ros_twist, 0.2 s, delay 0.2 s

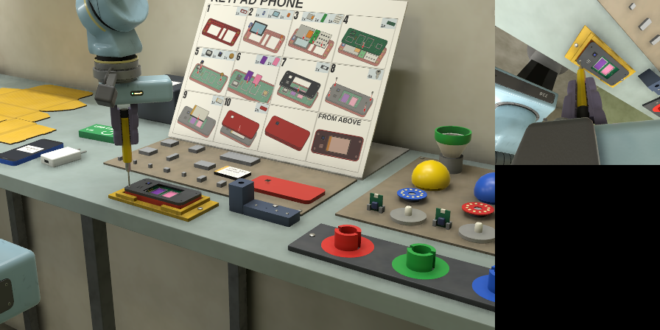R 394 -57 97, -1 0 -100, 75 -66 -1, 12. Base. Camera -332 -830 421, 76 56 -34, 59 -81 -2

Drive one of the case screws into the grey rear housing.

twist: {linear: {x: 0.018, y: 0.000, z: 0.000}, angular: {x: 0.00, y: 0.01, z: -2.22}}
gripper: {position: 0.000}
cmd_vel: {linear: {x: 0.000, y: 0.000}, angular: {z: 0.00}}
